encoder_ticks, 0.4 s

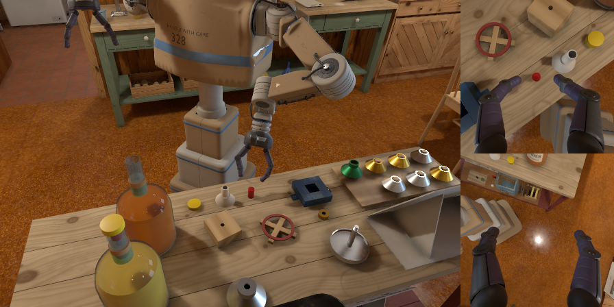R joints 6 132 28 138 -41 35 -152, 303 -262 1184, 32 29 -90, 83 -54 12, 126, tips 0 -74 146, 0 74 147. L joints 78 52 -123 138 -61 -67 -94, 299 324 848, 51 8 -86, 16 -99 0, 55, tips 0 36 146, 0 -35 146. Torso joints 538. Base. Camera 1010 607 1549, -69 -36 -63, -46 89 1
2111,3555,2369,3622,1577,2441,321,126,0,-74,146,0,74,147,2940,2643,646,3617,1353,1282,982,55,0,36,146,0,-35,146,538,0,0,2048

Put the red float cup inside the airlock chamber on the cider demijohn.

2112,3556,2370,3619,1577,2443,320,126,0,-74,146,0,74,147,2882,2712,664,3594,1546,1267,745,55,0,37,146,0,-35,147,537,0,0,2048
